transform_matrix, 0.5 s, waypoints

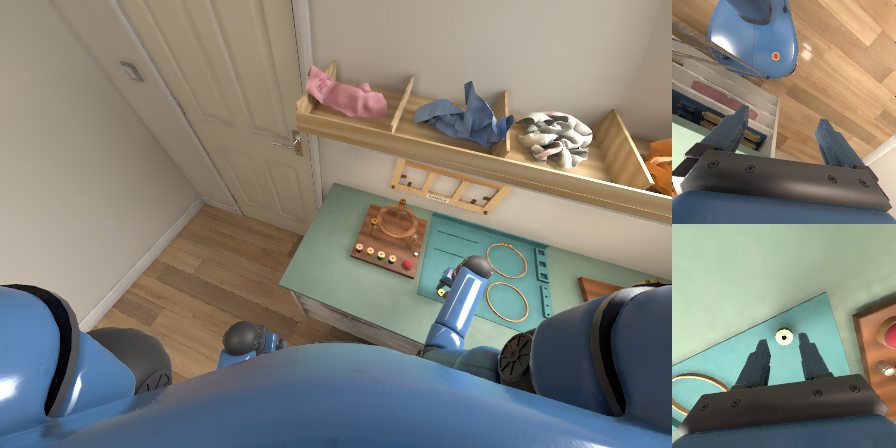R 356 -419 883, 0 0 -100, 60 80 0, 41. L 161 212 946, 0 0 -100, 0 100 0, 94. Base. Camera 100 0 1735, 55 0 -84, 0 -100 0
right matrix: -0.799 0.601 0.002 0.356 0.601 0.799 0.003 -0.419 0.001 0.003 -1.000 0.883; gripper: 0.041
left matrix: -1.000 0.000 0.000 0.161 0.000 1.000 0.000 0.212 0.000 0.000 -1.000 0.946; gripper: 0.094
base: 0.000 0.000 0.000

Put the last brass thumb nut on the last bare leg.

right matrix: -0.795 0.606 0.002 0.356 0.606 0.795 0.003 -0.421 0.000 0.004 -1.000 0.847
base: 0.000 0.001 0.000
